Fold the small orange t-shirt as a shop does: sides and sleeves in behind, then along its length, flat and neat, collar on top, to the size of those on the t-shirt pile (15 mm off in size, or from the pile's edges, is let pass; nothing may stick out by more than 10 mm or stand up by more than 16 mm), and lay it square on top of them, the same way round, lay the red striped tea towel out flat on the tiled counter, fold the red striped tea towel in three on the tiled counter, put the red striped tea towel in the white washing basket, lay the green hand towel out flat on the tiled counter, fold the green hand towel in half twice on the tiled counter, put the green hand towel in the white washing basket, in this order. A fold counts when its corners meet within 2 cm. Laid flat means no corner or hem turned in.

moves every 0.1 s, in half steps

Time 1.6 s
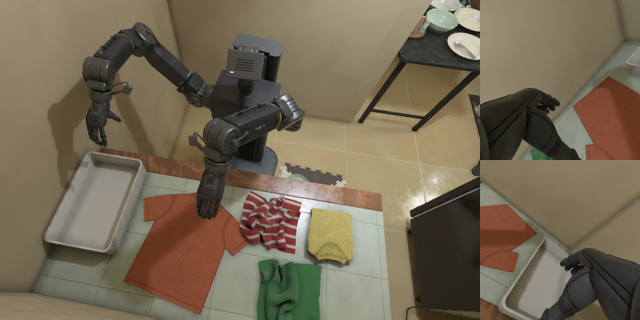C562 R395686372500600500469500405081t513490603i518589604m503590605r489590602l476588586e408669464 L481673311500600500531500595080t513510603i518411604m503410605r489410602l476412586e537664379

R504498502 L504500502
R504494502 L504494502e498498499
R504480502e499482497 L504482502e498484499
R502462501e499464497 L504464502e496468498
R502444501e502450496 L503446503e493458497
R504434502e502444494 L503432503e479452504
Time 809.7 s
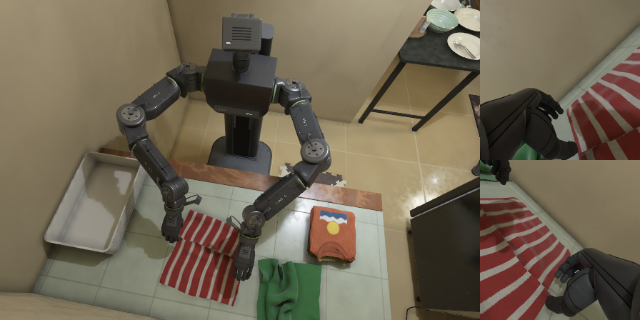C562 R448746304500600499482499402030t513518604i518560605m503561605r490561602l477563592e408690388 L503747273493595469521531593047t513490604i517431605m503431605r489431602l476430592e567693357

L515476515515498496500
L512484512510498498500
hold
L502496505503500499500
hold
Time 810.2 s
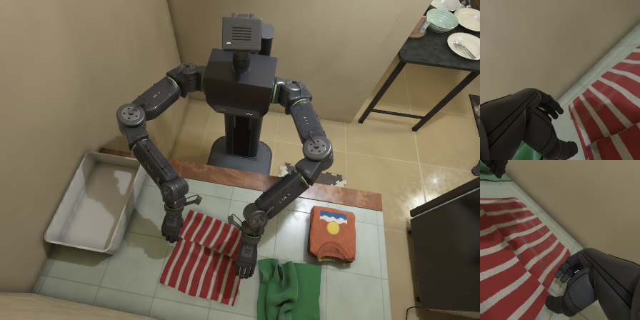C562 R448746304500600499482499402030t513518604i518560605m503561605r490561602l477563592e408690388 L505744275495597476521524595047t513490604i517431605m503431605r489431602l476430592e568690357

hold
L501498503
R499500502500502500500 L500500504502500501500t500494500i500505500m500505500r500505500l501504500
R497504501500506500500 L499506506504502500500
R496508500500510500500 L497510507507502499500t500495500i500505500m500505500r500505500l500504500
R494510499500514500500 L497514507508504497500t500496500i500505500m500504500r500504500l500504500
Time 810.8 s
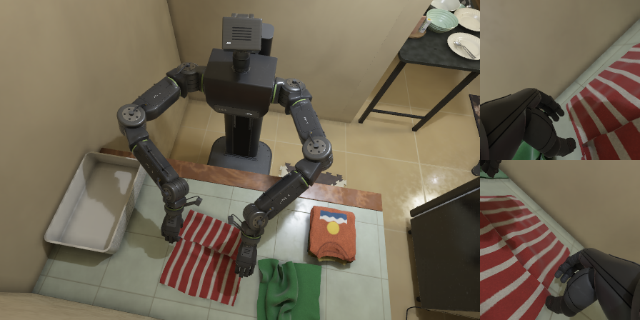C562 R448747303500600500478500402030t513518604i518560605m503561605r490561602l477563592e408691388 L505745276495598479522521595035t513485604i517436605m503437605r489437602l477434592e568690357

R494510499497518501500 L494516508510504498500t500492499m500502500
R494510499497520501500 L496516509510504498500t500499500i500502500m500502500l500501500
R494512499497520501500 L495518511510504498500t500494499i500504499m500502499l500501500
R492512499497520501500 L495518511511504496500t500502500i501500500m500501500
R492514499497520501500 L493518510512504497500
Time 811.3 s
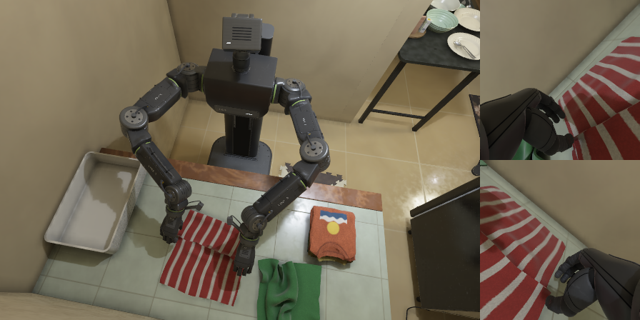C562 R446750303499600498464498407030t513518604i518560605m503561605r490561602l477563592e410692387 L504749278497599487525514596027t513480604i518440605m504440605r489439602l477437592e566692357

R494512499497520501500 L493516510512504497500t500503501
R493512501497518501500 L494516508510504498500
R493510501497516501500 L496514509510504498500
R496508500497512501500 L499510508
R497504501499508502500
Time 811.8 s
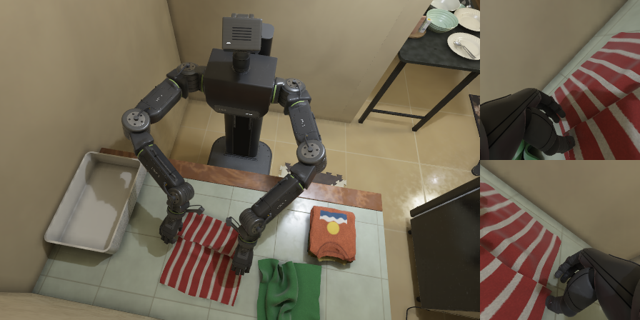C562 R445752302499600497454496411030t513518604i518560605m503561605r490561602l477563592e412693385 L503752279498600494528507596030t513482605i518439605m504440605r489439602l477437592e564693356

hold
R501498503
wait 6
R501500503 L500500504
R501504503 L498504504
R501508503 L499506502
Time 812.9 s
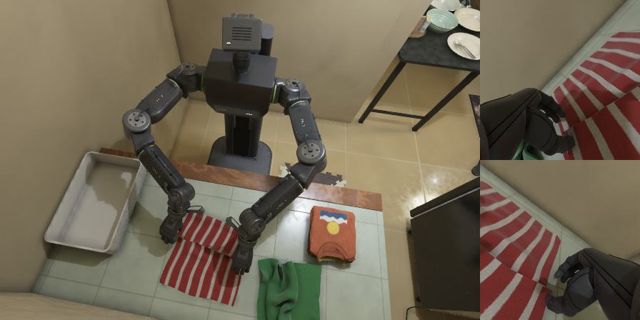C562 R445753302498600497453496412030t513518604i518560605m503561605r490561602l477563592e412694385 L503753279498600494528506596030t513482605i518439605m504440605r489439602l477437592e564694356

R499508502 L499508502
R499508502 L501510503
R501508503 L500510504
R501510503 L501510503
R501510503e505502498 L501508503
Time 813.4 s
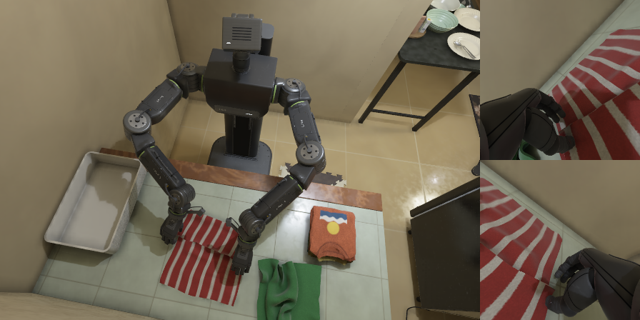C562 R445755302498600497453496412030t513518604i518560605m503561605r490561602l477563592e412695385 L503755279498600494528506596030t513482605i518439605m504440605r489439602l477437592e563695356

R501508503 L501508503e490502498
R501508503498500499500 L501508503
R500508504 L499508502
R498510504 L498510504
R499508502 L498510504
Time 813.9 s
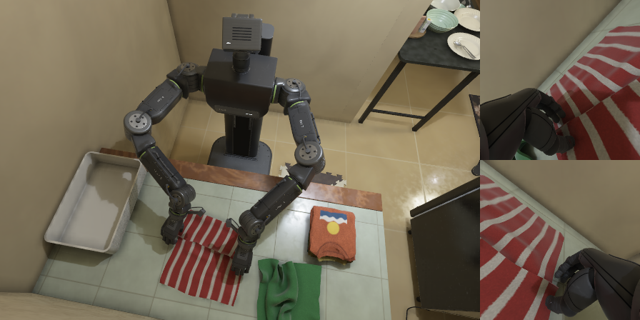C562 R445757302498600496453496412030t513518604i518560605m503561605r490561602l477563592e413695385 L502757279498600494528506596030t513482605i518439605m504440605r489439602l477437592e562695356

R499508502 L501510503
R501506503
R501498503 L501498503
Rt500500501
Rt500499501
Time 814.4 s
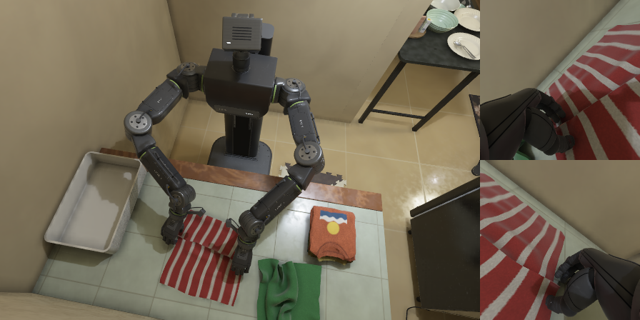C562 R445758302498600496453496412030t513518604i518560605m503561605r490561602l477563592e413696385 L502758279498600494528506596029t513482605i518439605m504440605r489439602l477437592e562696356

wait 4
R499500502 L501500503
R499502502 L501502503
R499504502 L501504503t500500499
R502506501t500499500
hold
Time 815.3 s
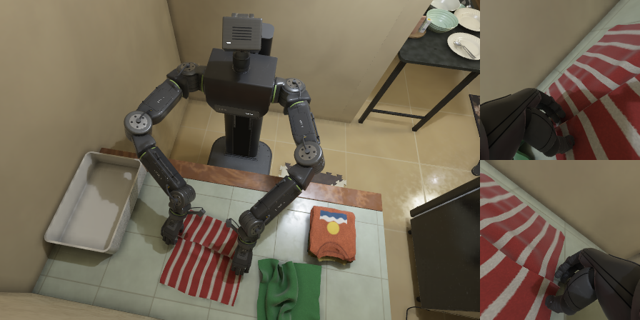C562 R445758302498600496453496412030t512518605i518560605m503561605r490561602l477563592e413696384 L502758279498600494528506596029t513482604i518439605m504440605r489439602l477437592e562696356

Lt499501500
R499504502
L500504500t499501501
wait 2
Rm500499500
R501504503t500504500i500496500m500495500r500495500l500495500 L503504503t500496500i499505500m500505500r500505500l500504500
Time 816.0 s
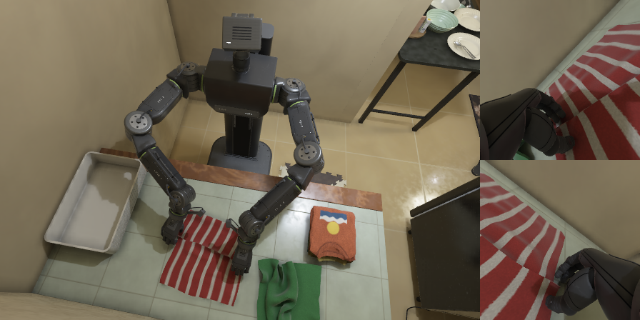C562 R445758302498600496453496412029t512519604i518560605m503560605r490561602l477562592e413696384 L502758279498600494528506596030t513482604i518440605m504440605r489439602l477437592e562696356

R502504505m500495500 L502504505
R502504505t500504500i500496500m500495500r500495500 L503504508t500496500i500505500m500505500r500505500l500504500
R502504505t500504500i500496500m500495500r500495500l500495500 L503504508t500496500i500505500m500505500r500505500l500505500
R504504506t500504500i500496500m500495500r500495500l500494500 L503504508t500496500i500505500m500505500r500505500l500505500
R503504508t500504500i500496500m500495500r500495500l500494500 L502504510501502498500t500496500i500505500m500505500r500505500l500506500
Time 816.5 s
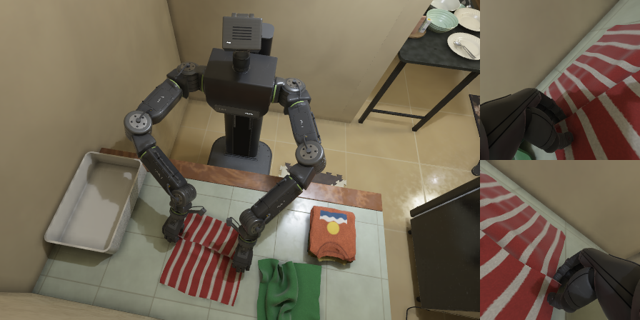C562 R446758303498600496453496412016t512524604i518553605m503552605r490552602l477553592e413696385 L503758281498600494528506596015t513476604i517448605m504448605r489448602l477445592e563696356

R503504508t501504500i500496500m500495500r500495500l500494500 L502504510t499496500i500505500m500505500r500505500l500506500
R503504508t501504500i500496500m500495500r500495500l500494500 L503504508t500497500i500505500m500505500r500505500l500506500
R503504508t500504500i500496500m500494500r500495500l500494500 L503504508500500500500t500497500i500505500m500505500r500505500l500506500
R503504508t500504500i500496500m500494500r500495500l500494500 L503504508t500497500i500506500m500505500r500505500l500506500
R503504508t500504500i500495500m500494499r500495500l501494500 L503504508t500497500i500507499m500505500r500505500l500506500
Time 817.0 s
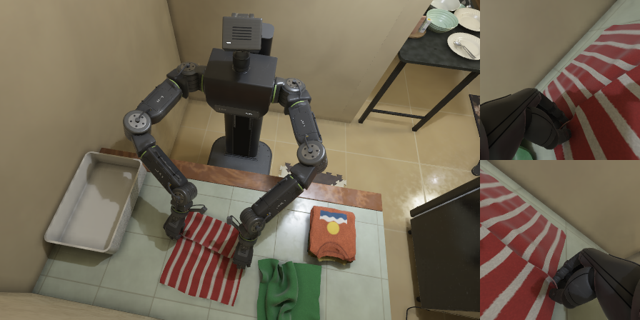C562 R446758305498600496453496412004t512529604i518548605m503544606r490545602l476545592e412696385 L503758282498600494528506596005t513471604i518453607m504455606r489455602l476454592e564695356

Rt500504500i500495500m500494499r500495500l501495499 Lt500496501i500509498m500506500r500506500l501506500
Rt500504500i500495500m500494499r500495500 Lt500496500m500506499r500506500
Rt500505500i500494499r500496500 Lt500495500i500505498
Rt500505500i500493498 Lt500496499i499503499m500504498
Rt500504499i500496499 Lt502482493i498510496m501507496
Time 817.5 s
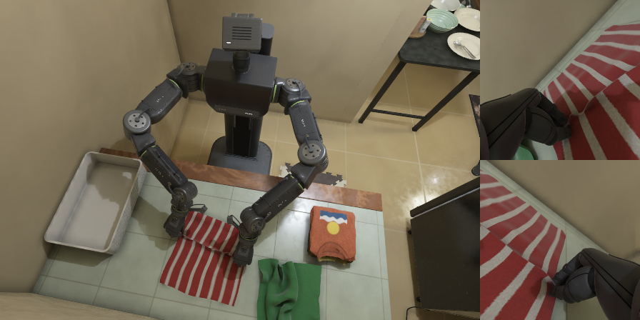C562 R446758305498600496453496412000t513532605i518545606m502541607r490539602l477540591e412696385 L503758282498600494528506596000t513470605i518458606m503457607r489462603l477460592e565695356

Rt502518493i498488495m502492496 Lt504470485i497517492m501511494
Rt504531484i497480491m502488493 Lt505463478i498521489m501513492
Rt505538478i497476488m502486492
R499504502t505537478
hold
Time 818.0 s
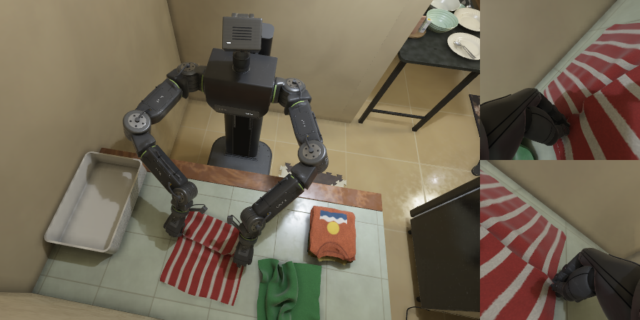C562 R446758305498600496453496412000t513540603i518542605m504534603r490538602l477540591e412696385 L503758282498600494528506596000t512465604i517459605m505456607r489462602l477460592e565695356

Rt505529481m501494496 L499504502t505467480
R499498502 L501500503
Lm500515492
L500502500
R502500501
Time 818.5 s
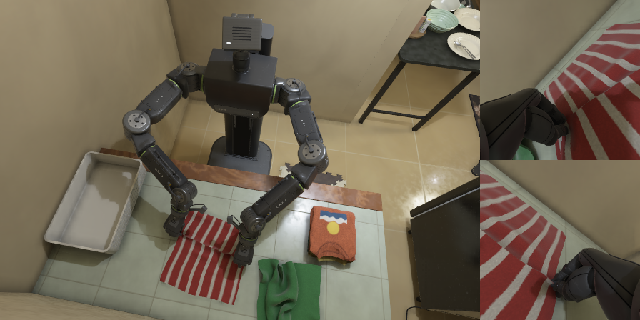C562 R446758305498600496453496412000t512541602i519542606m504534603r490538602l477540591e412695385 L504758282499600494528506596000t511465603i518457606m502457607r489462602l477460592e565695356

hold
hold
R501494503 L500494504
R500486504 L499488506
R501476507 L501478507
R501472509 L501472509
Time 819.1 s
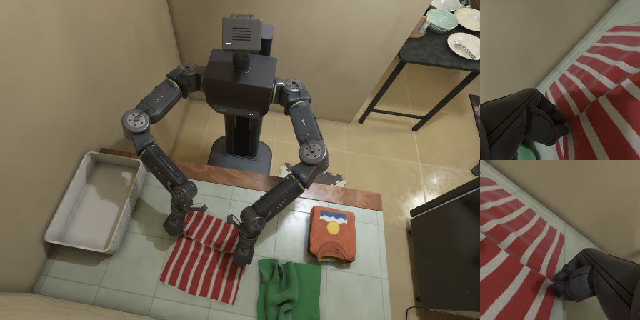C562 R447756305498600496453496412000t512542602i519542606m504534603r490538602l477540591e411695386 L504756282499600495528506596000t511465603i518457606m502457607r489462602l477460592e566694356

R501468509 L502468510
R501470509 L502468510
R501470507 L501472507
R502476505 L501476507
R500484504 L500484504
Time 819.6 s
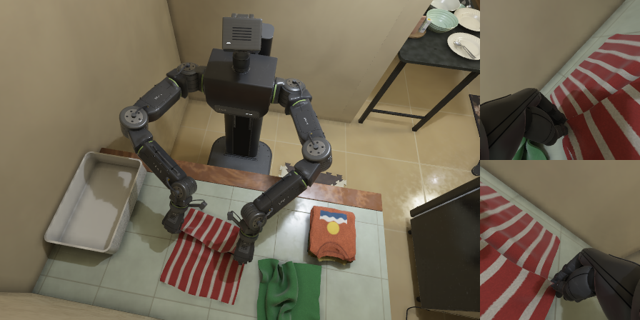C562 R447750307498600496453496412000t512542602i519542606m504534603r490538602l477540591e410692387 L504751284498600494528506596000t511465603i518457606m502457607r489462602l477460592e568691357

L500490504
hold
hold
hold
R501488507498498499500 L502488512
R502478510497496501500 L505478519497500501500
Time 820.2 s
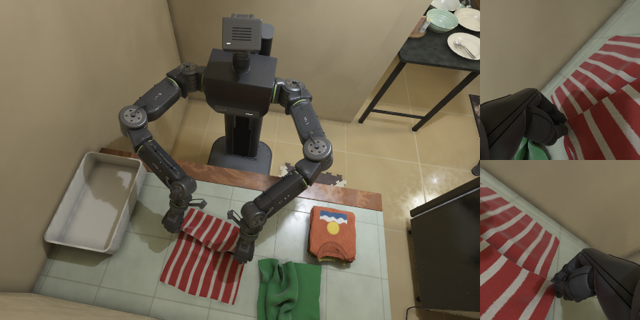C562 R447749307498600496453496412000t513542602i519543606m504533603r490538602l477540591e410691387 L504749284498600495528506596000t511465603i518457606m502457607r489462602l477460592e568690357

R503466514495494502500 L505468528496498500500
R503462519495494502500 L507464534495498502500
R502458520495494502500e487476514 L506460537e523470512
R502456520495492502500t506523484e487472516 L507458540497498501500
R503454523495492502500e491462516 L508456543497498501500
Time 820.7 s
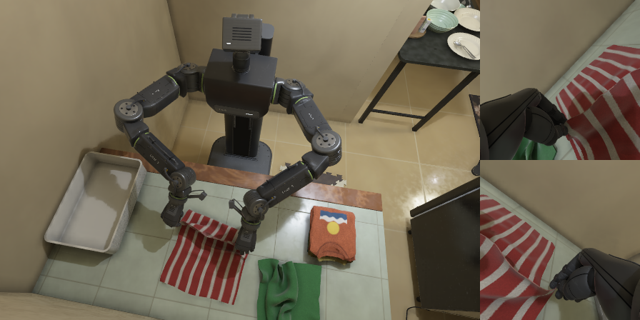C562 R447742310497600492457492410000t511546600i518539605m504531601r490538602l477540591e407687390 L505742290497600491527509596000t511465603i518457606m502457607r489462602l477460592e574685360

R504454526495492502500t506522485e492456518 L509454545496498500500
R505456528495492502500e492460518 L508452547495498502500
R505454528494492504500 L510454548495498502500
R504456530495492502500 L508456547495498502500
R504458530495492502500 L509458545495498502500
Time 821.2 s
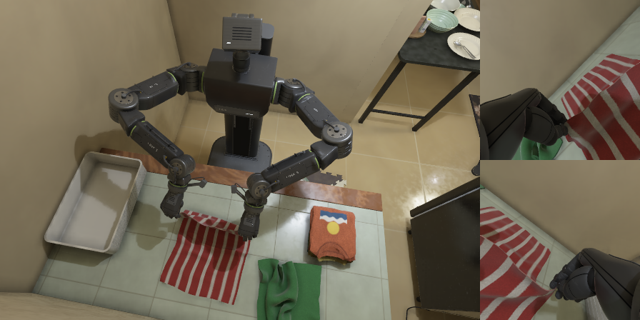C562 R448731316496599487463486408000t511546600i518539605m504531601r490538602l477540591e404679394 L507732301496599487525514596000t511465603i518457606m502457607r489462602l477460592e581679363

R505460528495492502500e489474521 L507460544495500502500
R505464528497492503500e495462522 L508464543496500500500
R506468527497492503500e498464521 L508468538496498500500
R505472524497494501500 L507472534496498500500
R502480516497496501500 L503480523
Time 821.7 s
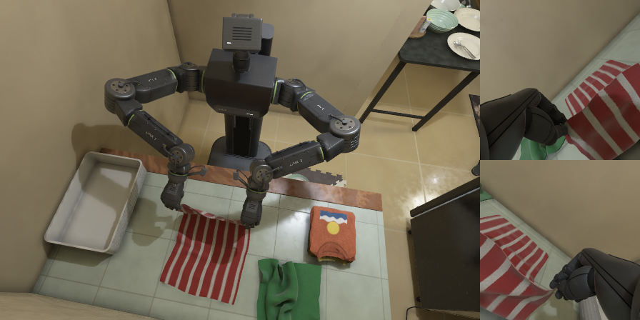C562 R449724321495599484469483407000t511546600i518539604m504531601r490538602l477540591e402673399 L508725308496598483524518595000t511465603i518457606m502457607r489462602l477460592e586675367

hold
hold
hold
hold
hold
R501498513503498499500 L503498514503502499500
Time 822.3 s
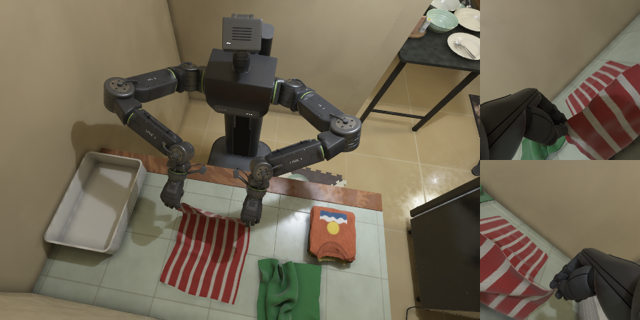C562 R449724321495598483469483406000t511546600i518539604m504531601r490538602l477540591e401672400 L508724309496598483524518595000t511465603i518457606m502456607r489462602l477460592e586674368

R501498524507496499500 L504500526507504499500
R500498535510494498500 L508498536510506498500
R501498539512492497500 L510498543512506497500
R501498544512490497500 L510498548515508496500
R503500545514488497500 L509500550515508496500e512488512
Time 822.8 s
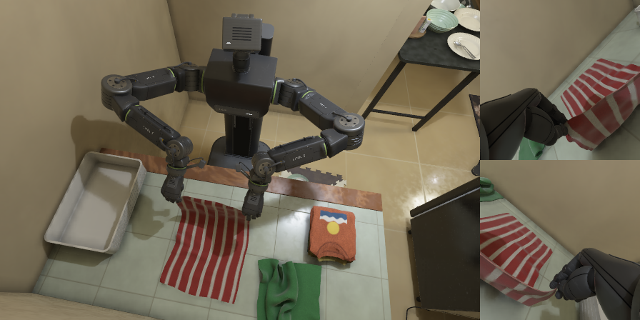C562 R449724328497599490473489404000t511546600i518539604m504531601r490538602l477540591e398672403 L510724316497599490528511595000t511465603i518457606m502456607r489462602l477460592e589674369

R502500546515488496500 L509500550515508496500e512490512
R502500546517490496500 L510500552515508496500
R502502546515490496500 L511502550515506496500
R503504543514490497500 L510504548513506495500
R505506539512490498500 L508504543513504495500
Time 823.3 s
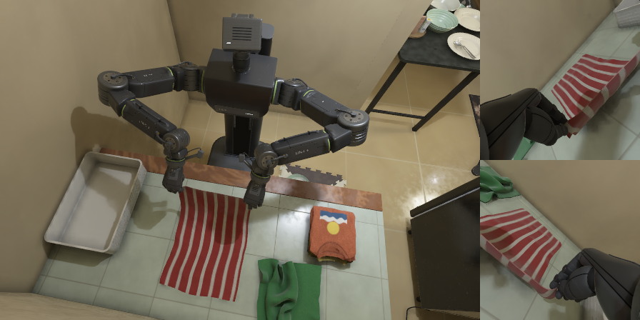C562 R450724337500600500481500402000t511547600i518538604m504531601r490538602l477540591e394672408 L512724327500600500533500594000t511465603i517458606m502456607r489462602l477460592e592673372

R503504534512490498500e493496512 L506504537511504496500
R502502525 L504502526t506474484
R501500513
hold
hold
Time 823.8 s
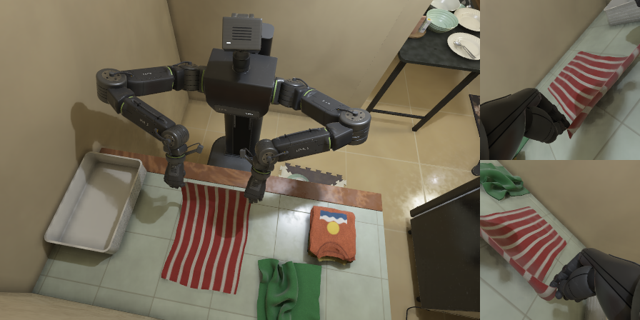C562 R451725342501600505485505401000t511547600i518538604m504531601r490538602l477540591e393672409 L513725332502600505535495594000t511459601i518461605m502459606r489462602l477460592e593672373

hold
Lt507475484
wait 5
R498512499 L498512499
R499526497500502500500 L497524497
R498534495 L496532489501498498500
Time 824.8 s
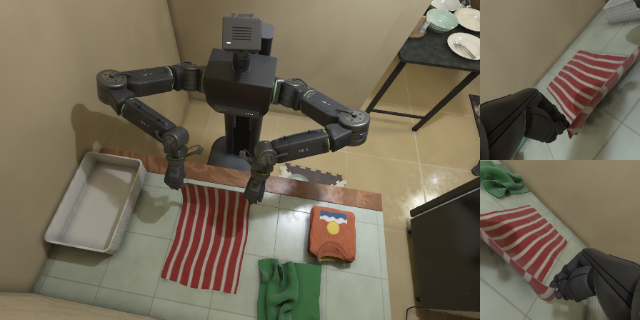C562 R450727342501600505485505401000t511547600i518538604m504531601r490538602l477540591e393673409 L512727331502600505535495594000t511458601i518461605m502459606r489462602l477460592e593673372

R496534489 L494534484
R496528485500502500500 L493528480502496501500
R494520478 L491520475502496501500
R493512466502502501500 L491514466500494500500e476502485
R492508457502502501500 L490510457501494498500
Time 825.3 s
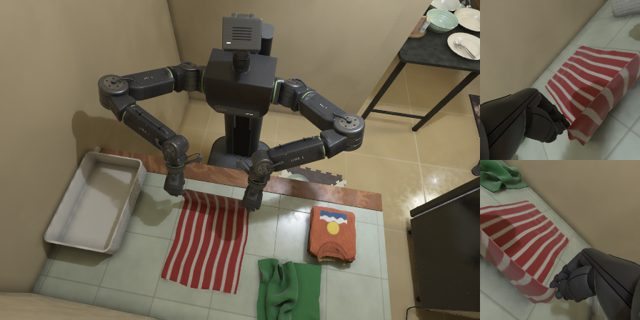C562 R449733336501600506483506402000t511547600i518538604m504531601r490538602l477540591e394675406 L511733325502600506532493595000t511458601i518461604m502459606r489462602l477460592e589675369

R491508450502502501500 L491508450501492498500
R490508448 L490508448502492501500
R490512448503502499500 L490512448502494501500
R491516450e523510471 L492516449502496501500
R493522451503500499500 L491520450503496499500
